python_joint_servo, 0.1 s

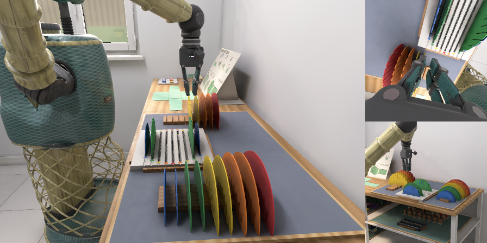R joints 145 34 47 115 -52 -70 130, 624 -123 173, 1 -1 -100, -96 -29 0, 13. Torso joints 466. Camera 781 -879 364, -22 90 -38, 97 24 -1
arm.servo_j([2.529, 0.595, 0.825, 2.007, -0.901, -1.230, 2.266])
arm.gripper.move(0.013)
torso.move(0.466)

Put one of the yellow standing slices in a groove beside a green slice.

arm.servo_j([2.513, 0.520, 0.867, 2.009, -0.869, -1.193, 2.328])
